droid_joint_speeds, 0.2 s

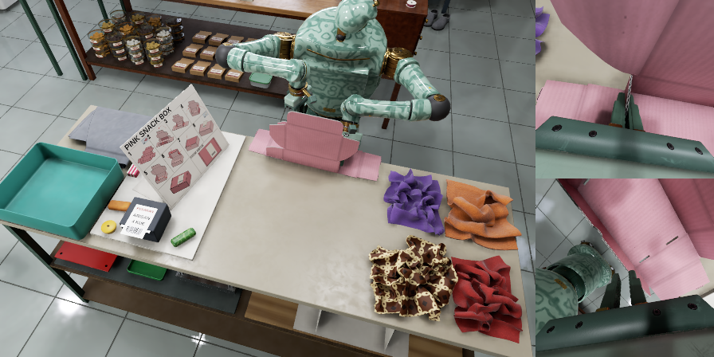R joints 132 35 -89 117 -103 106 -14, 473 -95 902, 1 11 -99, 89 -46 -4, 15. L joints 117 33 -95 120 -158 99 55, 610 92 836, 66 -4 -75, -9 -100 -3, 3. Torso joints 113. Base. Camera 1585 67 1927, -60 -16 -78, -25 97 0

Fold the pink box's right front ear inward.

[-0.06, 0.42, 0.08, 0.25, 0.18, -0.23, 1.20, 0.86, 0.03, 0.00, 0.01, 0.01, 0.02, 0.02, -0.01, 1.00, -0.009, 0.000, 0.000, 0.00]
